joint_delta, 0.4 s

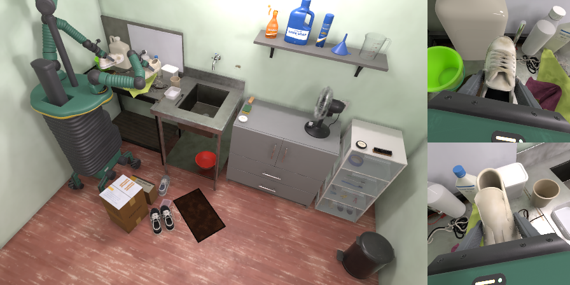R joints 77 97 102 126 -123 83 -123, 559 -325 1062, 63 -13 -77, -20 -98 0, 69. L joints 20 21 35 129 45 -10 125, 547 78 1066, 62 -19 -76, -29 -96 0, 68. Torso joints 720. Base. Camera -1191 -1557 2286, 66 22 -71, 36 -93 5

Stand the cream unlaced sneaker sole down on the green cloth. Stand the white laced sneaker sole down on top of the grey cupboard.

R439535445477459435454491 L508505511504492489506491 T504 B500500500
